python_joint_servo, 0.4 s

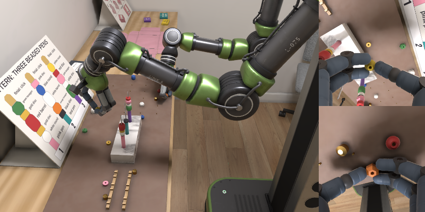R joints 1 -4 104 40 -89 105, 456 -152 13, 1 2 -100, -22 -98 -2, 9, tips 0 -15 130, 12 14 130, -12 8 131. L joints -2 23 94 20 -80 153, 650 160 159, 2 -2 -100, 84 -54 3, 5, tips 0 12 129, 12 -10 130, -12 -10 130. Torso joints 650. Base. Camera 423 858 666, 5 -82 -57, -100 -6 0
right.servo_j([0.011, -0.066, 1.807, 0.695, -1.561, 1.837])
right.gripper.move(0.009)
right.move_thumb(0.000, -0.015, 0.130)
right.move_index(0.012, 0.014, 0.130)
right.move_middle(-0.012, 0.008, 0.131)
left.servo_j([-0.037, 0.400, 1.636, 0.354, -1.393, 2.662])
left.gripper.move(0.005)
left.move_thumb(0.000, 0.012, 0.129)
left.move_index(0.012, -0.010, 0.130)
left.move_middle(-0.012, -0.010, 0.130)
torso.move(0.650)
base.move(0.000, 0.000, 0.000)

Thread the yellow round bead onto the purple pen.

right.servo_j([0.011, -0.067, 1.807, 0.695, -1.560, 1.837])
right.gripper.move(0.000)
right.move_thumb(0.000, -0.012, 0.128)
right.move_index(0.012, 0.011, 0.129)
right.move_middle(-0.012, 0.008, 0.130)
left.servo_j([-0.186, 0.386, 1.883, 0.397, -1.651, 2.674])
left.gripper.move(0.000)
left.move_thumb(0.000, 0.008, 0.128)
left.move_index(0.012, -0.008, 0.129)
left.move_middle(-0.012, -0.008, 0.129)
